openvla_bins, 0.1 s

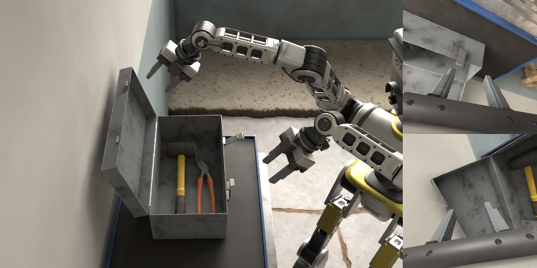R -121 -153 1267, -61 50 61, 77 56 31, 56. L 190 97 1188, -61 59 52, 16 74 -65, 56. Camera 1163, -1 -69 -72

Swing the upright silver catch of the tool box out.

115 127 128 133 113 128 107 116 131 136 124 126 139 105
